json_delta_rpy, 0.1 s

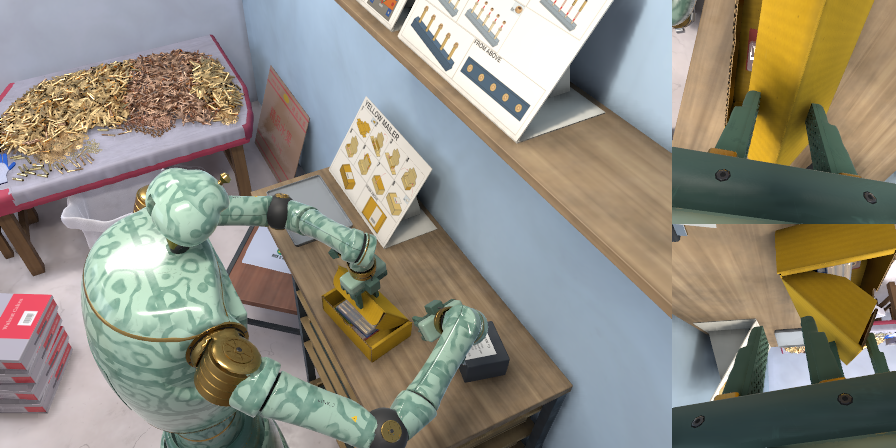R 558 -179 162, 2 70 -71, -99 -7 -10, 30. L 471 -54 150, 11 2 -99, 98 16 11, 41. Base. Camera 21 -848 1346, 30 64 -71, 89 -46 -4

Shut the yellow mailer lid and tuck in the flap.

{"right": {"position": {"x": -2.1, "y": -4.9, "z": 0.0}, "rotation": {"roll": -2.4, "pitch": -2.7, "yaw": -1.9}}, "left": {"position": {"x": -5.0, "y": -0.9, "z": -8.2}, "rotation": {"roll": 0.6, "pitch": -3.6, "yaw": 0.0}, "grip": 0.36}}
